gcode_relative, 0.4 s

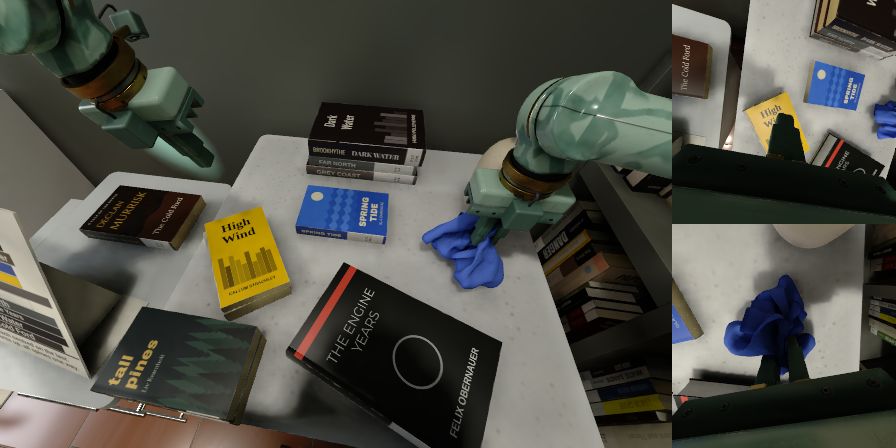R 512 -185 832, 0 0 -100, -1 -100 0, 11. L 507 245 945, 29 -21 -93, -5 -98 20, 0. Base. Head 9 52. Camera 223 11 1191, 61 9 -78, 15 -99 0

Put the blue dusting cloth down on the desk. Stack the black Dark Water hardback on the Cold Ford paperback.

T1 G91 G1 X0.4 Y0.7 Z-49.4 A0.4 B-0.1 C0.1 S49.7
